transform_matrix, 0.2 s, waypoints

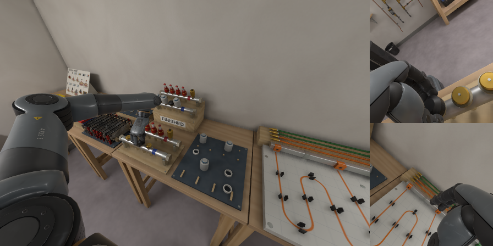R 401 -364 403, -1 0 -100, 100 0 -1, 96, tips 17 -13 122, 29 106 123, 6 107 125, -18 107 121. L 496 437 109, 8 0 -100, 99 8 8, 29, tips 16 -24 123, 26 -69 125, 6 -70 125, -14 -43 56. Base. Head 22 36. Camera 131 33 575, 75 30 -58, 37 -93 0
right matrix: 0.000 1.000 -0.006 0.401 1.000 0.000 -0.002 -0.364 -0.002 -0.006 -1.000 0.403; gripper: 0.096; thumb: 0.017 -0.013 0.122; index: 0.029 0.106 0.123; middle: 0.006 0.107 0.125; ring: -0.018 0.107 0.121
left matrix: -0.084 0.993 0.081 0.496 0.996 0.085 0.001 0.437 -0.006 0.081 -0.997 0.109; gripper: 0.029; thumb: 0.016 -0.024 0.123; index: 0.026 -0.069 0.125; middle: 0.006 -0.070 0.125; ring: -0.014 -0.043 0.056
base: 0.000 0.000 0.000
head: 0.384 0.621

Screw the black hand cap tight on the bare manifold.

right matrix: 0.001 1.000 0.000 0.401 1.000 -0.001 0.001 -0.365 0.001 0.000 -1.000 0.403
left matrix: 0.037 0.997 0.072 0.496 0.999 -0.037 -0.003 0.436 -0.001 0.072 -0.997 0.109; gripper: 0.014; thumb: 0.016 -0.037 0.120; index: 0.025 -0.064 0.123; middle: 0.006 -0.062 0.122; ring: -0.013 -0.043 0.056
head: 0.378 0.630
